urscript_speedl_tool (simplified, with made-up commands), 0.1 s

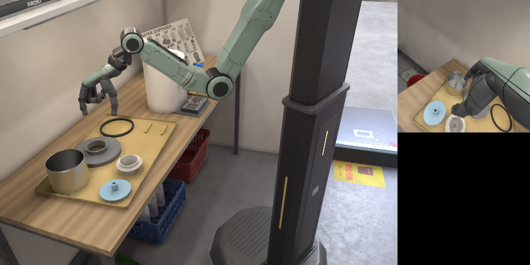R -358 572 1020, -3 96 -27, -99 0 12, 56, tips 20 5 148, 19 107 150, 8 52 90, -13 48 80. Base. Camera 1683, -2 55 83, 100 4 0

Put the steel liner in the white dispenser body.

speedl(in_tool([-0.006, 0.215, 0.119, -0.15, 0.12, 0.41]), a=5)
rq_move(132)
set_thumb([0.000, 0.000, 0.000])
set_index([0.000, 0.000, 0.000])
set_middle([0.000, 0.000, 0.000])
set_ring([0.000, 0.000, 0.000])
set_base([0.000, 0.000, 0.00])
